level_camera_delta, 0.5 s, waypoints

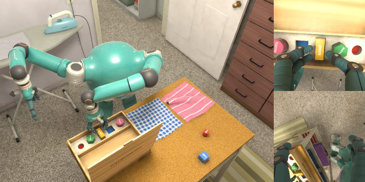R -539 961 754, 4 99 -10, -28 10 95, 126, tips 0 -75 146, 12 74 147, -12 74 147. L -202 1051 679, 11 99 -10, -81 3 -58, 29, tips 0 24 146, 12 -23 147, -12 -23 147. Base. Camera 1136, 0 74 67, 100 0 0

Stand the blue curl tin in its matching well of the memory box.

R500500500 L692495496504500504541t500521500i500480500m500480500 B500500500
